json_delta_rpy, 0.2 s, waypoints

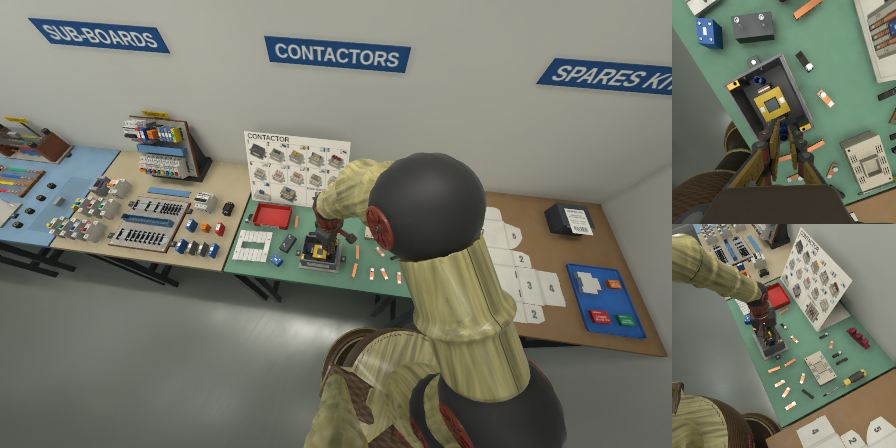R 340 389 107, 0 -1 -100, 99 -11 0, 13. Camera 34 224 929, 43 20 -88, 43 -90 0

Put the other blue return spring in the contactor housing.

{"arm": {"position": {"x": -0.4, "y": 1.8, "z": -3.9}, "rotation": {"roll": -0.7, "pitch": 0.2, "yaw": 0.0}, "grip": 0.07}}
